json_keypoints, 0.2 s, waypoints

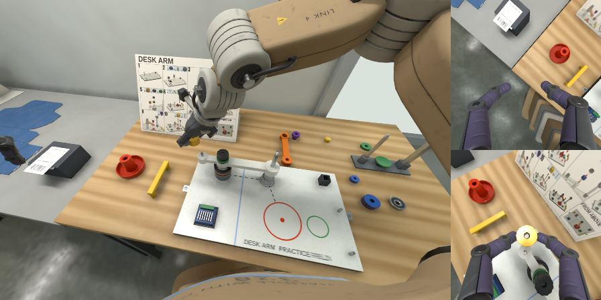R 461 -1 975, 44 27 -86, 53 -85 0, 30, tips 0 -22 146, 0 24 146. L 360 356 1077, 28 10 -95, 35 -94 0, 52, tips 0 34 146, 0 -34 146. Base. Head -13 49. Camera 101 -15 1322, 64 -15 -75, -22 -98 0
{"right": {"points": [408.9, -33.9, 1077.5, 448.2, 19.7, 974.6, 474.6, -22.3, 974.7], "thumb": [0.0, -22.1, 145.7], "index": [0.0, 24.2, 146.0]}, "left": {"points": [326.3, 343.9, 1191.8, 372.4, 322.3, 1077.4, 347.6, 389.5, 1077.1], "thumb": [0.0, 34.5, 146.2], "index": [0.0, -33.8, 146.3]}, "base": [0.0, 0.0, 0.000], "head": [-0.222, 0.849]}

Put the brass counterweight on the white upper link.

{"right": {"points": [402.4, -37.4, 1076.8, 446.4, 10.1, 974.3, 464.6, -19.4, 974.3], "thumb": [0.0, -5.7, 139.9], "index": [0.0, 0.3, 137.0]}, "left": {"points": [327.1, 343.5, 1192.0, 372.9, 321.6, 1077.5, 347.7, 389.1, 1077.2], "thumb": [0.0, 35.2, 146.2], "index": [0.0, -34.0, 146.3]}, "head": [-0.214, 0.847]}
